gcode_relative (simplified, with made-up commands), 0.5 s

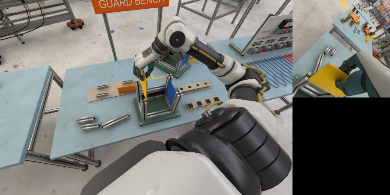R 373 -257 379, 9 0 -100, 34 94 3, 1, tips 15 38 124, 23 54 125, 6 54 125, -10 43 57, -21 39 54. Base. Head -35 55. Camera 49 -47 766, 47 -33 -82, -57 -82 0

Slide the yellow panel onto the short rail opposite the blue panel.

G91 G1 X18.3 Y8.0 Z9.8 A0.2 B-0.6 C0.0 S0.0
